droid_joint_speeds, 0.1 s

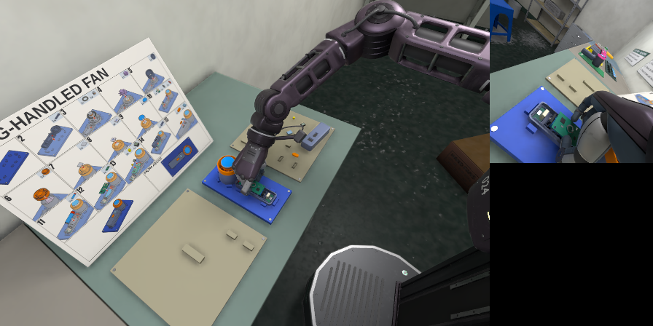R joints 93 25 -116 84 124 -33 -42, 513 21 25, -2 3 -100, 15 99 3, 15, tips 14 20 91, 14 57 92, 6 38 52, -9 36 47, -18 35 43. Torso joints 598. Base. Camera 380 333 561, 27 -55 -79, -91 -42 -2

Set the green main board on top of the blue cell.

[0.00, 0.00, 0.00, 0.00, 0.00, 0.00, 0.00, 0.79, -0.010, -0.020, 0.000, -0.001, 0.030, 0.000, 0.000, 0.000, 0.000, 0.000, 0.000, 0.000, 0.000, 0.000, 0.000, 0.000, 0.000, 0.000, 0.00]
